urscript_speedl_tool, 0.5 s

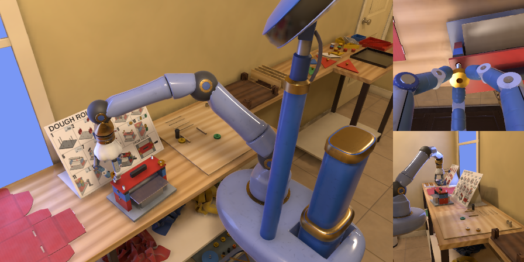R -293 753 808, 0 100 0, 99 0 13, 20, tips 0 -17 146, 16 9 146, -15 9 146. Base. Camera 909, 0 58 82, 100 1 0

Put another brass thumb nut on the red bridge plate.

speedl(in_tool([0.002, -0.003, 0.014, -0.02, -0.02, 0.02]), a=5)
rq_move(246)
set_thumb([0.000, 0.000, 0.000])
set_index([0.000, 0.000, 0.000])
set_middle([0.000, 0.000, 0.000])
set_base([0.000, 0.000, 0.000])
